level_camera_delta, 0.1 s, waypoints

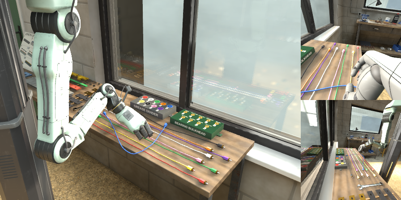R -23 671 1034, 37 88 29, 60 0 -80, 11, tips 22 35 128, 23 78 131, 8 53 90, -14 48 79. Base. Camera 742, 0 44 90, 100 0 0

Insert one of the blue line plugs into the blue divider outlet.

R551500592491450508499t500499500i500500500m500500500r500500500 B500500500
